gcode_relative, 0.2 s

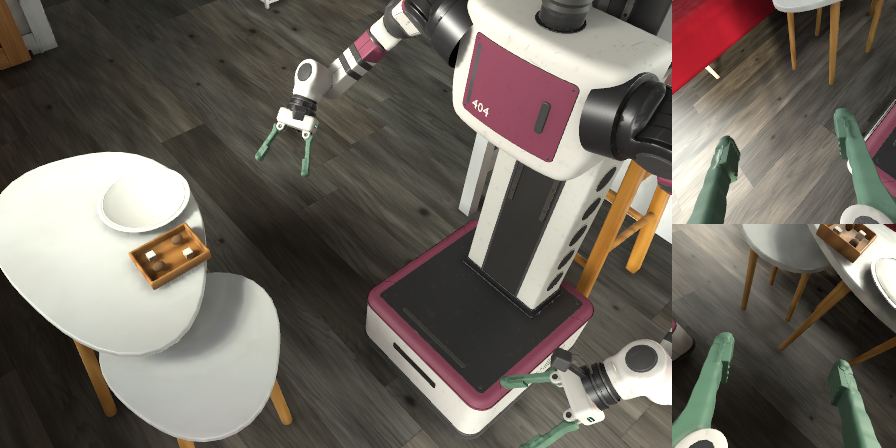R 238 -453 488, 68 32 -66, 48 -87 8, 100. L 284 270 488, 65 -43 -63, -58 -81 -5, 100. Camera 758 378 1392, -42 -51 -75, -78 63 1

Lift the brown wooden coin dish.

T1 G91 G1 X-0.1 Y-0.1 Z-16.6
T2 G91 G1 X-0.3 Y0.0 Z-16.7
